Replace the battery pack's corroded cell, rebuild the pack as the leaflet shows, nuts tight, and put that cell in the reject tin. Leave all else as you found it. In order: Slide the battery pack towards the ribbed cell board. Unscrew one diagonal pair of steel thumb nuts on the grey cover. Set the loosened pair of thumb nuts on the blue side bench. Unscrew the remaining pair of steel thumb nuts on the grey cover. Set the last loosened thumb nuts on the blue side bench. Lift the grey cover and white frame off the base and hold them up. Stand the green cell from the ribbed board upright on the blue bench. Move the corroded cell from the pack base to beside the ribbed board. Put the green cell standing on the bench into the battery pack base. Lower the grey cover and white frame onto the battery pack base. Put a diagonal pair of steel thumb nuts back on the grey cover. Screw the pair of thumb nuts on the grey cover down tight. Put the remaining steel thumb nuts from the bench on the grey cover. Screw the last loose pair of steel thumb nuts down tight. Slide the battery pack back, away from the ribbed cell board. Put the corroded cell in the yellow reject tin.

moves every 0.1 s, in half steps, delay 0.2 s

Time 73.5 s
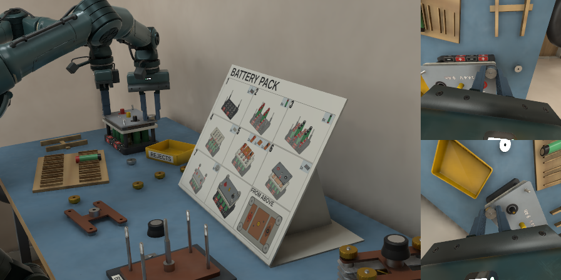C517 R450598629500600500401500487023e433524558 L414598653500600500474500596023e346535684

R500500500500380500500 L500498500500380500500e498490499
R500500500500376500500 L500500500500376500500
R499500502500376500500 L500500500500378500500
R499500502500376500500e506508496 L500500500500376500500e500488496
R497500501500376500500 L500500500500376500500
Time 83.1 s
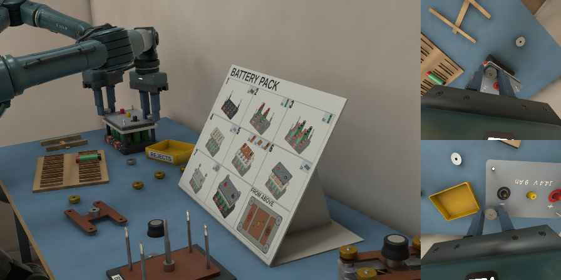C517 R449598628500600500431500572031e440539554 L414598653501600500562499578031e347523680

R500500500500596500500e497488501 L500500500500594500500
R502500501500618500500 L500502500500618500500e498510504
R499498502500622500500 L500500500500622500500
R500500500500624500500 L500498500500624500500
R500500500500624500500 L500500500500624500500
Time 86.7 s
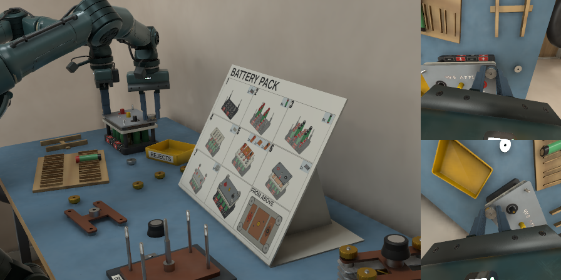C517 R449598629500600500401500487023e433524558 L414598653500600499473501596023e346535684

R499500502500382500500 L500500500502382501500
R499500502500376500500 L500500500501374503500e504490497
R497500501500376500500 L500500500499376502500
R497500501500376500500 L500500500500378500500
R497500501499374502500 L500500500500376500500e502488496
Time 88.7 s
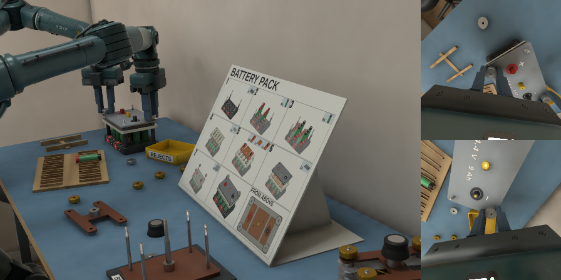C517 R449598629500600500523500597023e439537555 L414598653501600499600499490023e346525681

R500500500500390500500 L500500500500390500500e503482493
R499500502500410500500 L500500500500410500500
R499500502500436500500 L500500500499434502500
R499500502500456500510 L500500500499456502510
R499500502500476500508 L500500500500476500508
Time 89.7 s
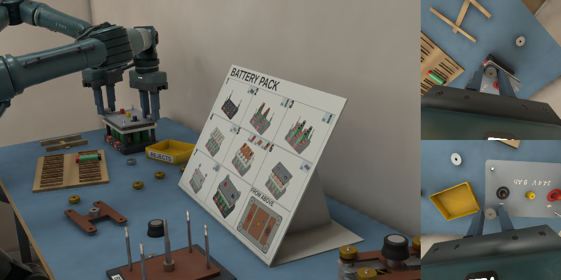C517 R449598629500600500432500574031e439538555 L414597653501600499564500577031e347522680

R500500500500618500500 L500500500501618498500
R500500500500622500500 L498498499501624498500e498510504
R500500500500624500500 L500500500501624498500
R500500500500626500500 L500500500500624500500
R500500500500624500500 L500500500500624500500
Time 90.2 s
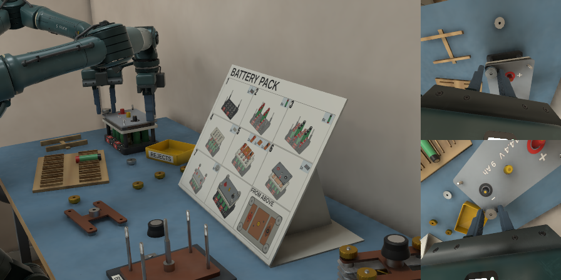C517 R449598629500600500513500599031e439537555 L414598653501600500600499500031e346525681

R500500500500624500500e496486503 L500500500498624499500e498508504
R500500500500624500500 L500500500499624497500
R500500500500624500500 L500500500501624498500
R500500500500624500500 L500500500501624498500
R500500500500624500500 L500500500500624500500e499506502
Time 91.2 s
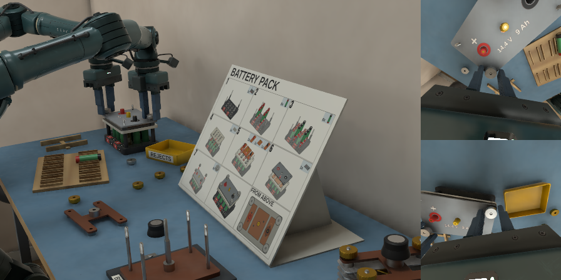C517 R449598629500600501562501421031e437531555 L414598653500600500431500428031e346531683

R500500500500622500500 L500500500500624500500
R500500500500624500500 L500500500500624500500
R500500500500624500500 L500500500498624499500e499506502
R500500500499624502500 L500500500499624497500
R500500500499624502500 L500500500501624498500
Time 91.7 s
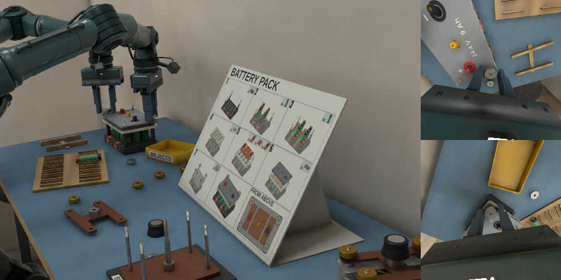C517 R449598629501600501456501410031e436527556 L414598653500600500405500531031e346534684

R500500500498624499500 L500502500500624500500
R500500500498614499500 L500500500500614500500e500502500
R500500500500576500500 L500500500500574500500
L500500500501528498500
L500500500500506500500
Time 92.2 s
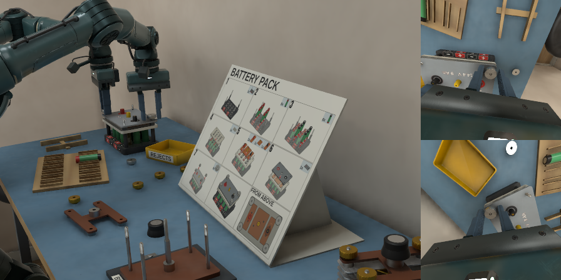C517 R449598629500600500401500483031e433525558 L414598653500600500470501595031e346535684

L500500500
R500500500500500500500
hold
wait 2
R503498499500500500469 L502498501500500500469
hold
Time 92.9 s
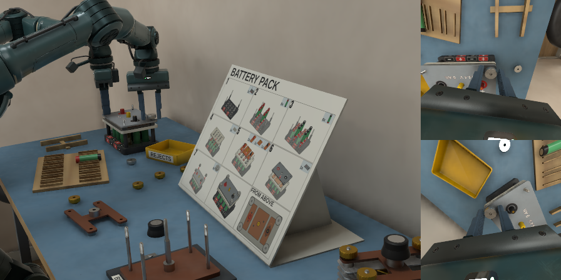C517 R449598629500600500401500489031e433524558 L414598653500600500475500597031e346535684

hold
hold
R500500500500492500500 L500500500500492500500
R500500500500450500500 L500500500500450500500
R500500500500404500500 L500500500500404500500
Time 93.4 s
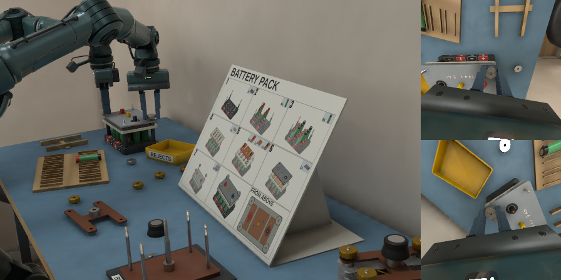C517 R449598629500600500401500488023e433524558 L414597653500600500475500597022e346535684

R500500500500380500500 L500500500500380500500
R500500500500378500500 L500500500500376500500e502486496
R500500500500376500500 L500500500500376500500
R500500500500374500500 L501500498499376502500
R500500500499376502500e504508497 L501500498499376502500
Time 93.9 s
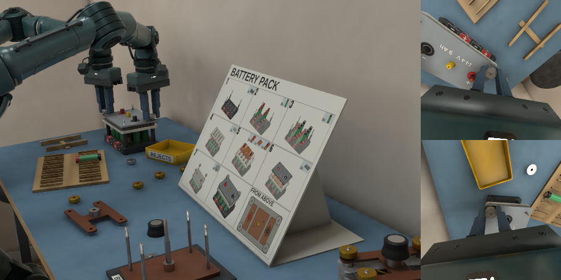C517 R449597629500600500447500415023e436528556 L414597653501600500409501541022e346533683

R500500500499376502500 L501500498499374502500
R500500500500376500500 L501500498499376502500
R500500500499376502500 L501500498499376502500e502488496
R500500500499376502500 L501500498499376502500
R500500500500376500500 L501500498499376502500
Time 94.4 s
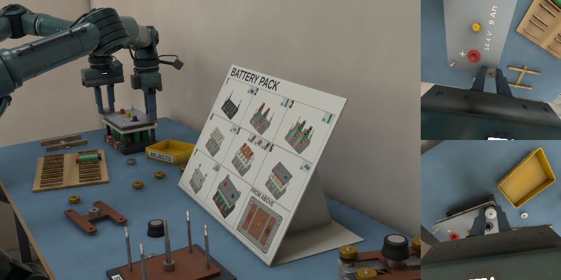C517 R449597629500600500554500416023e437531556 L414597653500600500424500435022e346531683

R500500500502376501500 L501500498499378502500
R500500500501376503500 L501500498499376502500e502486496
R500500500500376500500 L501500498499376502500
R500500500500376500500 L500500500500376500500
R500500500499376502500 L502500501500374500500
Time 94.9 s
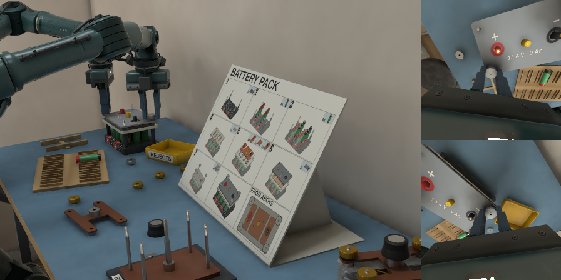C517 R450597629500600500599500511023e438534555 L414597653500600500525500403022e346528682

R500500500499374502500 L502500501499374502500e500484496
R500500500499376502500 L500500500499376502500
R500500500499376502500 L500500500500376500500
R500500500499376502500 L500500500500376500500
R500500500500376500500e500500500 L500500500500380500500e501484494
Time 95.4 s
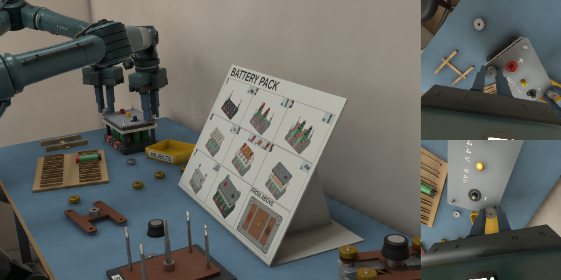C517 R450597628500600500533500594023e439537555 L414597653500600499598500480022e347525681

R500500500500376500500 L500500500500392500500
R498500499500378500500 L500500500500410500500
R500500500500394500500 L500500500499434502500
R500500500500410500500 L500500500499454502500
R500500500500434500500 L500500500500476500500
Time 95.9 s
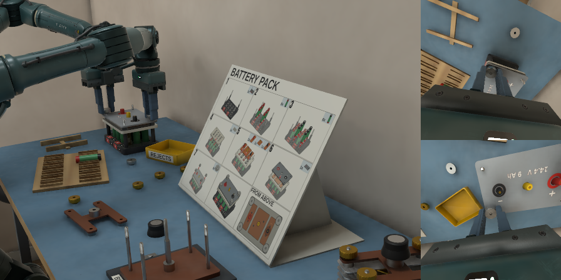C517 R450597629500600500439500579023e439538555 L414597653501600500577499563022e347523680

R500500500500454500500
R500496500500476500500 L500498500
R500492500 L500494500
R500490500 L500490500
R500492500 L500492500
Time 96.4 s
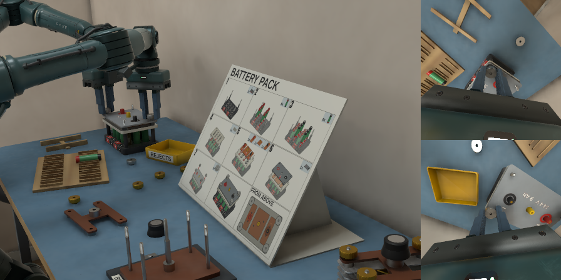C517 R450597628501600500407501536023e440539554 L414597653501600500562500578022e347522680

L500496500
L500498500
hold
hold
R499490502 L500488500500504500500
R499480497500508500500 L497478501500514500500
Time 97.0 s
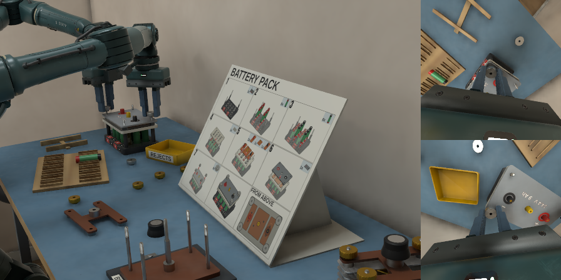C517 R450596628501600500407501536023e439538554 L414596653501600499562500578022e346522680

R499474478500530500500 L489474508500542500500
R500476453500554500500 L481478517502574501500
R500484425499574502500 L467486529502594501500e459508516
R500494401499586502500 L457498535502604501500e451514519
R500500387500594500500 L460514534500610500500e454522518
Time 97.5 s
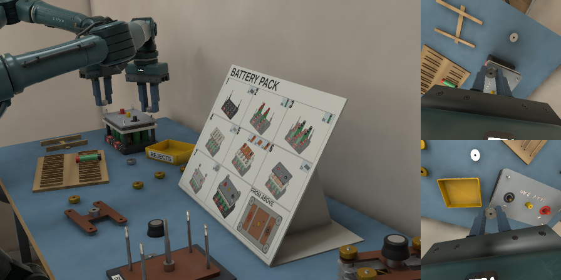C517 R449591622501600500420500560023e444534545 L411591655500600500587500549022e341522682

R499506389500596500500e528478389 L470530526499612502500e468528516
R499520402499596502500e517486408 L482546516500612500500e486530511
R500538425499594502500 L492556507500610500500e498528508
R500568453499594502500 L499564502500610500500e508530506
R501586478500592500500 L502564501501608498500e511530505
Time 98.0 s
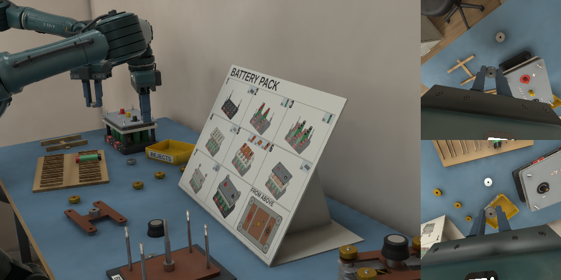C517 R449593596500600501491499600023e451530520 L403598662500600500589500455022e334529686

R500590491500582500500 L500564500501604498500e509528504
R499576497500568500500 L500558500500596500500e510522502
R500560500500550500500 L500546500500578500500
R500542500500532500500 L500532500498554499500
R499526502500516500500 L500524500498530499500
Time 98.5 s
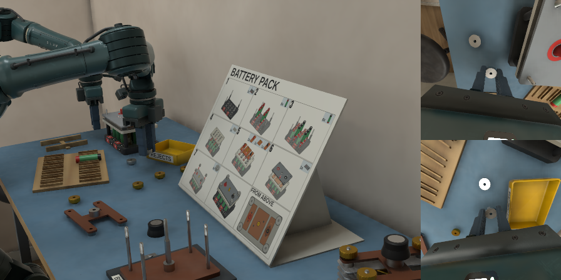C517 R449614591500600500559500580023e452538520 L403614662500600500518500402022e337535686

R500516500 L500518500
R500508500 L500510500
L500504500
hold
R500500500500500500500
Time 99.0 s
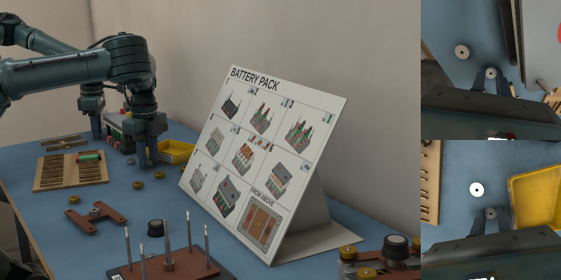C517 R449619591500600500567500574023e453540521 L403619662500600500499500400022e337538687

R500500500500500500510 L500500500500502500511
hold
hold
hold
R500498500 L500498500
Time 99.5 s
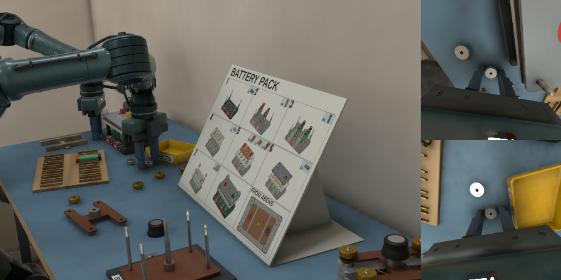C517 R449619591500600500567500574033e452540521 L403619662500600500498500400033e337538687

R500484500 L500490500
R500462500500502500500 L500476500
R495430502499512502500 L500452500
R484408506498530504500 L500430500
R466426511496560509500 L501414498
R450462516492586512500 L504408497500504500500e492464494
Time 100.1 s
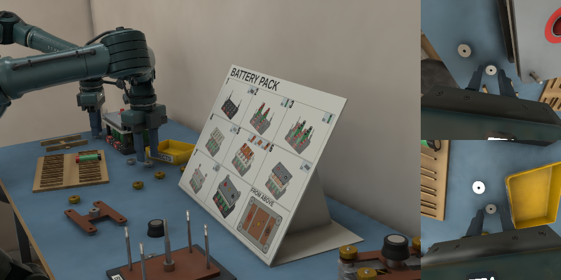C517 R448609592499600500572501570033e452534519 L403612662500600500498500400033e335534687

R444486520487602514500 L519412487502520501500e512458488
R444496520485604513500 L540426472502542501540
R443500518482604514500e490484531 L558454457500562500540
R443500518479604512500e489484532 L571478447500576500540
R442500519475604510500e488486534 L576496443500582500540
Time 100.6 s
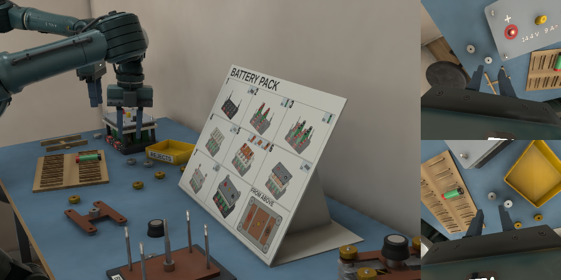C517 R435601596487599497599513496033e450529526 L409590658500600501478501402039e341526683

R444500520473602510500 L575502444500582500540
R447500519472598509500 L565504451498572499540
R448500517472594509500 L555506457498562499539
R456510513475576506500 L538518471501544498500
R469522510480554504500 L523526484501526498500
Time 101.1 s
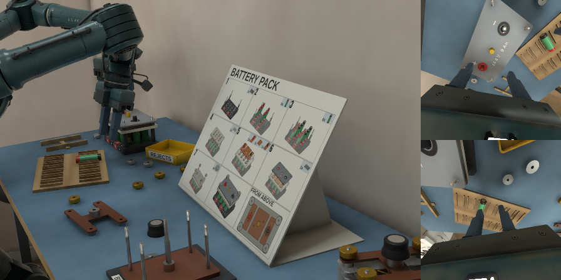C517 R421601601472596493554510416033e446526535 L427589644500600500421500439084e361527675

R484528506488530503500 L510526493
R495528502 L503520499
R500516500 L500512500
L500504500
hold
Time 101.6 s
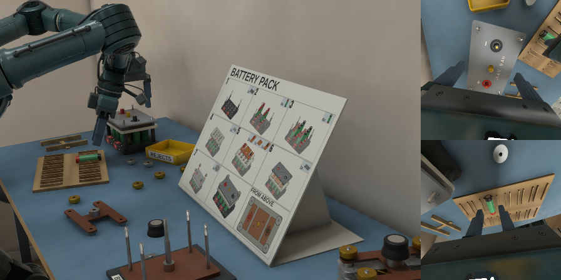C517 R415606603466594492523500403033e446528539 L431595641500600500412500453110e364530673

hold
hold
R499512502500500500494 L499512502
R498526504 L499526502
R498534504501500498500 L499536502
R499534502 L500534500
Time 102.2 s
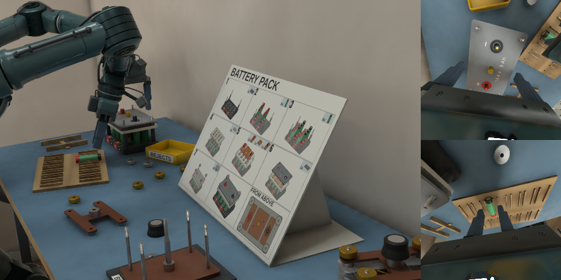C517 R415609603466594492523500403027e446529539 L431597641500600500412501453110e365531674

R498528499 L500530500e505506498
R500520500 L500526500
R500512500 L500516500
hold
hold
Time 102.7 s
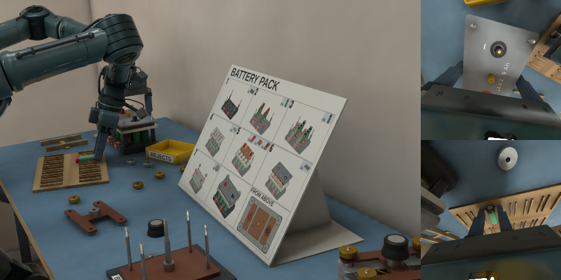C517 R415615603467594492523500403027e446532541 L431604641500600500412500453110e365533673

R500500500500500500472 L500500500500500500460
L500500500500500500460
L500500500500500500460
L500500500500500500490
R500498500 L500498500500500500490
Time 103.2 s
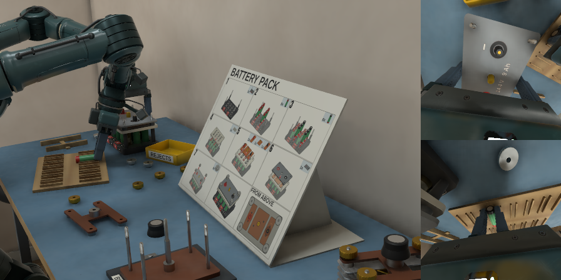C517 R415615603467594492523500403017e446532541 L431605641500600500412500453106e366533673

R500490500 L500490500500500500490
R500476500 L500478500
R500462500 L500464500
R500456500 L500454500
R498462499 L503452499
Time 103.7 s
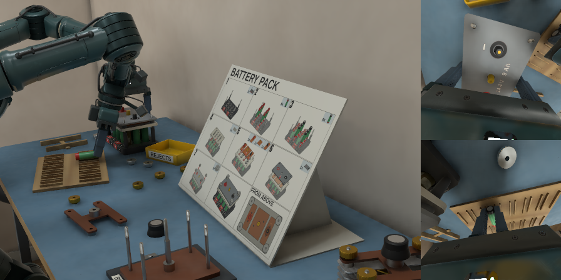C517 R415611603467594492523500403017e446530540 L431601641500600500412500453106e365532673

R500476500 L500462500
R500488500 L500478500
hold
hold
hold
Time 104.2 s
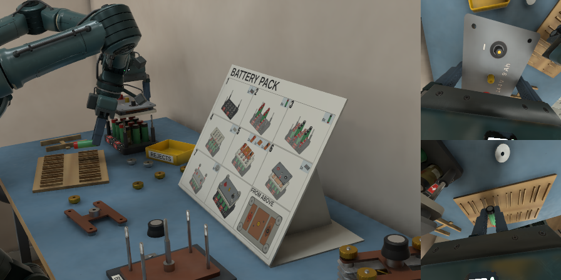C517 R415605603467594492523500403017e445527539 L431594641500600500412500453106e364529673

R500482500 L500496500
R500458500 L500492500
R500422500e489454486 L500486500
R500394500 L499482502
R500374500 L497482512
R500368500 L496484522
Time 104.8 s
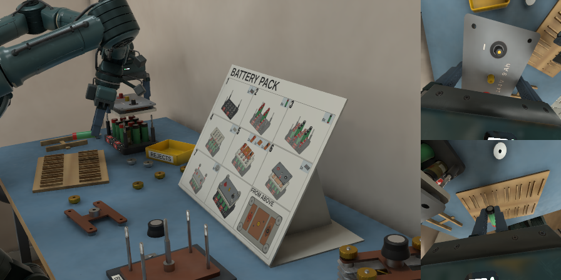C517 R415594603467594492523500403017e444519536 L431592641500600500412500453106e364528673

R502370501507496499500 L494488532
R504382500520488496500 L492494536
R511418501540474490500 L493498539
R517454501559462482500 L492498540
R522482501570456473500 L492498540
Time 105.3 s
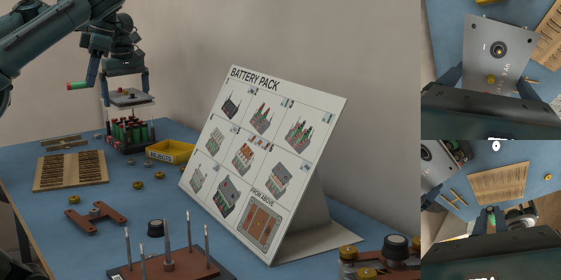C517 R415564603469595497527506404017e440509531 L430590647500600500412500453106e361528675

R522492501571456467500 L492498540
R520496500568456463500 L492498540
R520494500566458458500e509534405 L492498540
R521492499564462453500 L492498540e486496507
R521492499562466447500 L492496540
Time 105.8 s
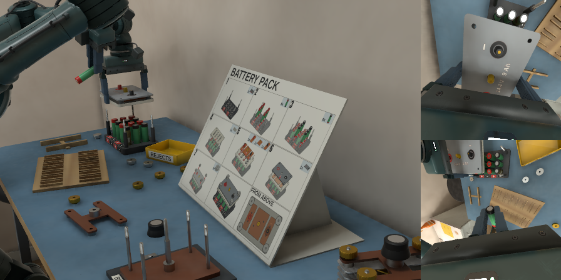C517 R421557604487586549569544442017e445514502 L428590659500600500412500453106e355530679

R523490498560470442500 L492494540
R521494497557474440500 L492498540
R515516496550480446500e506582450 L492500536
R512540497542486453500e513616467 L494498531
R510564498530490465500e512626475 L496498527
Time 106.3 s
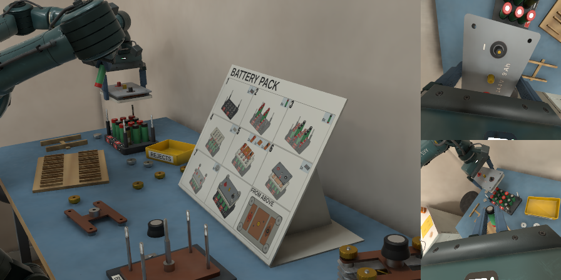C517 R426555603503551586597519486017e446528483 L426590670500600500412500453106e351530681

R505596498516496481500e503614488 L496496527e496502503
R503618499e497602496 L494498526e492502503
R500618500e494590499 L494496522
R500612500500500500500e484596497 L496496518
R500600500e473604492 L499496513
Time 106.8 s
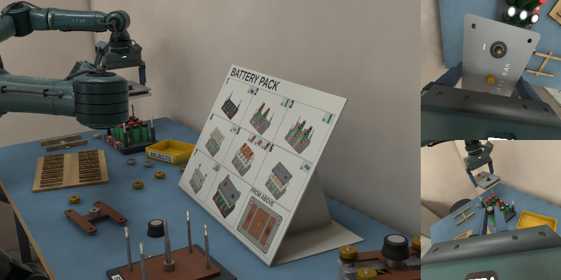C517 R428578603506534594600501493017e446557480 L424590677500600500412500453106e349531682

R500590500e461608488 L499498511
R500568500e463584489 L498498508
R498544499e472554494 L497498505
R498522499e486524496 L498498504
hold
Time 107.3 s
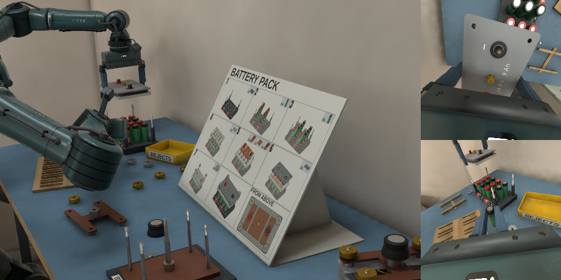C517 R428601603506534594600501493017e439579478 L424590680500600500412500453106e349531682

hold
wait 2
R500506500
R501512498
R500516500e488518497
R500514500
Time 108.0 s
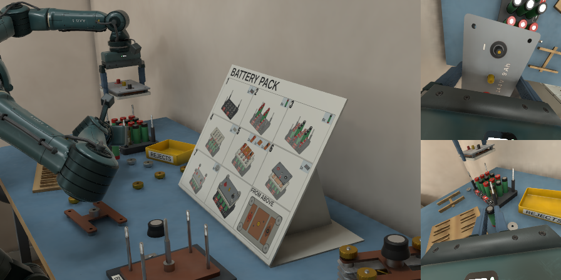C517 R428603603506535594600501493017e438580478 L424590681500600500412500453106e349531682

hold
R500502500502500501515
hold
R500502500500500500500
hold
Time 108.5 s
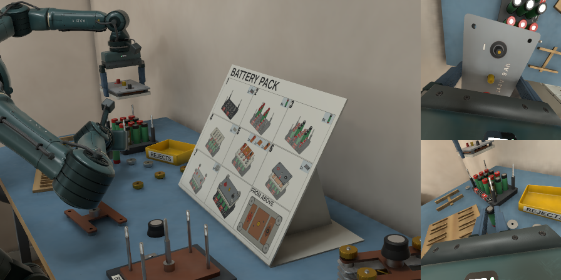C517 R428606603506534594600501493023e436583477 L424590680500600500412500453106e349531682

R498498499
R498484495
R501464494496502503500e504490495
R504446502485506513500e526470519
R506440516468512527493
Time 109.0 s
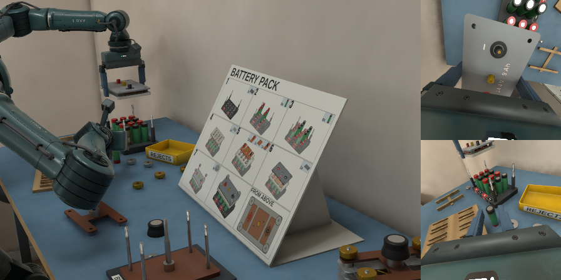C517 R428604602506534594600501493032e436582477 L424590681500600500412500453106e349531682

R509452533451520539500
R507472545441528545500
R508484550437534545500e548446653
R508484550434540542500e532436658
R507482545435544536500e511432655
